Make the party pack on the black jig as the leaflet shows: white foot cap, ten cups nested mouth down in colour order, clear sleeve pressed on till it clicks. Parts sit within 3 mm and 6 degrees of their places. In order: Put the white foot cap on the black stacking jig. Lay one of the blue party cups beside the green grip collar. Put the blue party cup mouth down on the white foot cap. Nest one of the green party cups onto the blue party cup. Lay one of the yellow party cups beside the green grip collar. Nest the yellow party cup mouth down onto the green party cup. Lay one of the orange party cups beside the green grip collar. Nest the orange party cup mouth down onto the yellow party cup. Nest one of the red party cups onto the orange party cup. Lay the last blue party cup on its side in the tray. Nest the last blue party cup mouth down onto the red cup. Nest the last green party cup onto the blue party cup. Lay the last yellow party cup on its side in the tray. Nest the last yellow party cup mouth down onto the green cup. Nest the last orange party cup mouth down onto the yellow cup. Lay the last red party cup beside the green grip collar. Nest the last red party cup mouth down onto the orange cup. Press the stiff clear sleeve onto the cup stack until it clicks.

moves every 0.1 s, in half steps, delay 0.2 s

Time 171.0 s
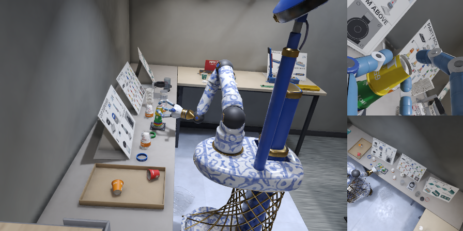C528 R488679624407499536532451581040t500472646i522513645m475516647e577604608

R499542507
R500544500
R500538500
R500530500m502497499
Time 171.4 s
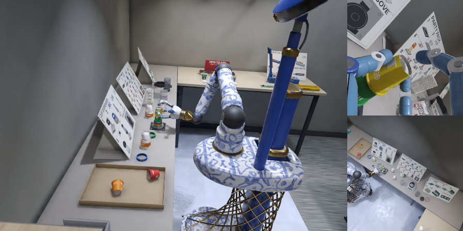C528 R487687628407500536532450581039t500472646i522513645m474515647e575612611

R500520500t500501500m501499500
R500510500t500499500i501500500m499500500
R500504500t500499500i501501500m499500500
Rt500498500i502501500m498500500
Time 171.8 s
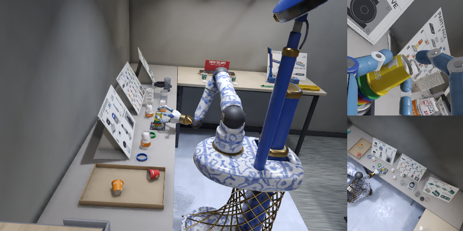C528 R487693628407500537532450581040t500471646i522513645m474517647e574617613

Rt500498500i503502500
Rt500495500i507504501m495502500
Rt500495500i507504501
Rm498501500
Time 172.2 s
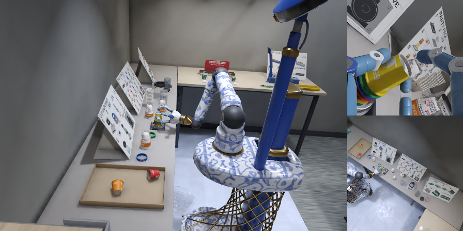C528 R487693628407500537532450581046t500468647i524514646m472517647e574617613

R500498500
R500494500i502501500
R500486500
R499472496501498499500
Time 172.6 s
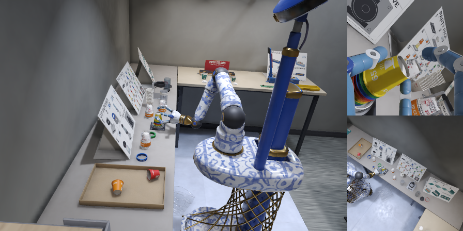C528 R487693628407500537532450581055t500464647i530518646m469519647e574616612

R494458489501496496500t500498500i502501500m498500499e506454483
R483452472504490490500e500440475
R470452453508480486500
R459462431513472479500
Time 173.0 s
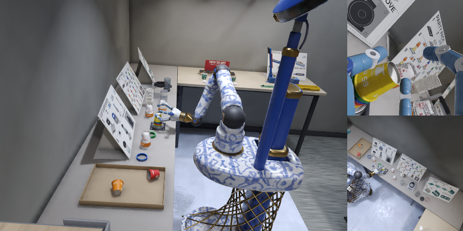C528 R486686626406502534529449581058t500463647i532519646m468518647e574607609

R452474412517466472500
R452482401520464469500e459428442
R453486394521462467500e463432438
R455490392521462467500e465436434
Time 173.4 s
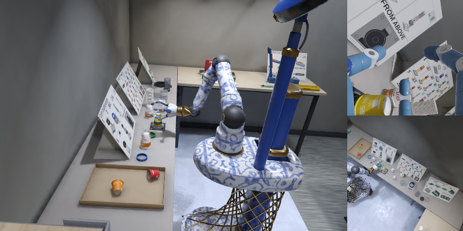C528 R477679608402517514500437578060t500462647i533519646m467519646e566590598

R456492391524462467500e463442429
R459494391524464470500e465448428
R462496388524464470500e468454428
R465500388525466469500e470460428
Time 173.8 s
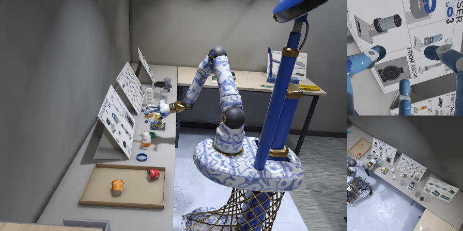C528 R467678581410542489460429558060t500462647i533519646m467519646e558578583

R468502388528466469500e470468431
R469504384528468469500e472476435
R473508385528470472500
R477512381528470472500
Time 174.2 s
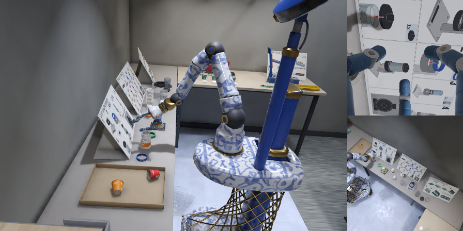C528 R461679559424562480435431532060t500462647i533519646m467519646e551571567

R482514380528470472500
R486516381530470473500
R489516381531470475500e448520473
R492516381531470477500e441524466
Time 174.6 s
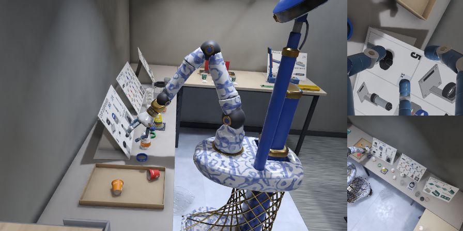C528 R457682533444580480418443501060t500462647i533519646m467519646e543571558

R496518380530470479500e434530459
R496516380530470479500e429538449
R496516380530472482500
R499516377530472484500
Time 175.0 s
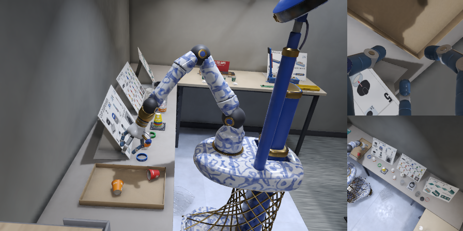C528 R456687504465593490413464465060t500462647i533519646m467519646e528577548

R501514383528474489500
R504512394525478492500
R506510409524480493500
R504508436516486496500
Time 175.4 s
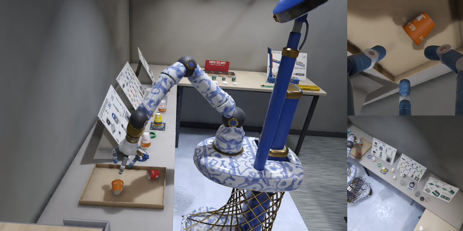C528 R456690481475597503419481444060t500462647i533519646m467519646e515588531

R503504460510492499500
R503502483
hold
hold
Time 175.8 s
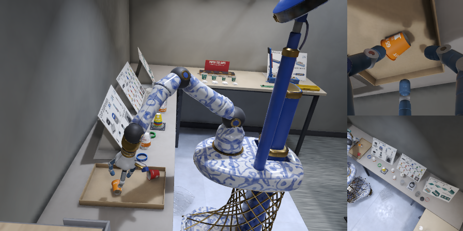C528 R457691469477597512424490435060t500462647i533519646m467519646e512593522

hold
R499508501
R496520504
R493538507
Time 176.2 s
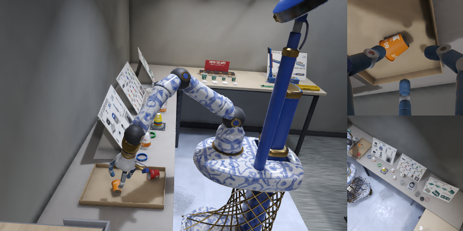C528 R457691469477597512424490435060t500462647i533519646m467519646e512594522

R489552508500498500500
R486560508
R487560507e483530489
R490550507
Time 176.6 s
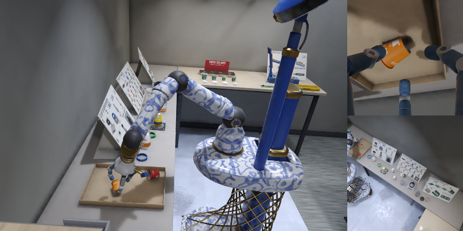C528 R455703470477597512425490435060t500462647i533519646m467519646e508600521

R493534504t500503500i498499500m502499500
R494520503t500508500i493496500m507497500
R497512503t500502500i499499500m501500500
Rt500503499i496498499m504498499
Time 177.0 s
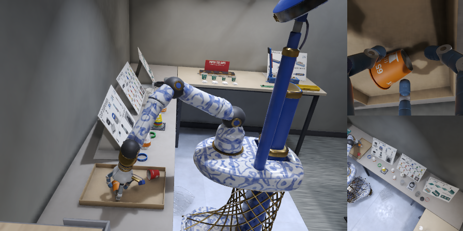C528 R453711471477597512425490435057t500464647i532518646m468518646e506604519

Rt500503499i496498499m504498499
hold
hold
Rm502497500
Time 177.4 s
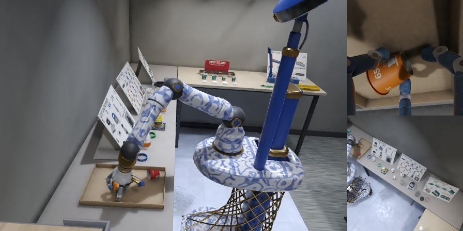C528 R453712472477597511425490435047t500468646i526515646m472517646e505604519

hold
hold
R500494500t500502500i499499500
R503484500
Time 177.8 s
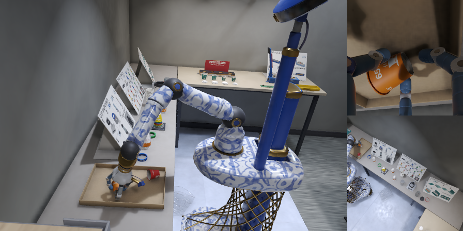C528 R453712472477597511425490435046t500469646i525515646m473517646e505604519

R504468499
R504452501
R503442517496504501500
R503440537490508504500
